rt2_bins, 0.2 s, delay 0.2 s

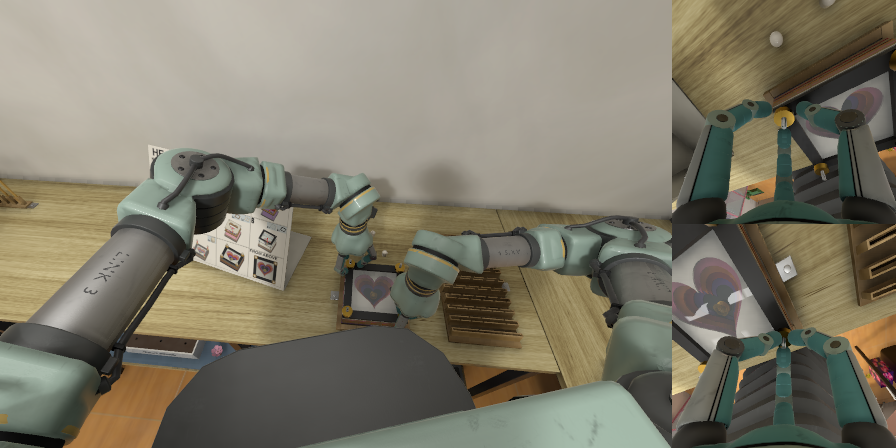R 307 -207 72, 1 1 -100, -95 -32 -1, 10, tips 0 -12 145, 12 7 145, -12 6 145. L 465 -117 65, 0 0 -100, -27 -96 0, 33, tips 0 25 146, 21 -12 146, -22 -12 146. Base. Camera 100 -15 667, 64 -11 -76, -17 -98 0

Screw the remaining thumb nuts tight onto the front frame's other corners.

0 128 128 128 128 128 120 255 128 130 127 126 127 127 130 127 127 128 128 128 128 128 128 190 128 128 128 128 128 128 128 128 128 128 128 128
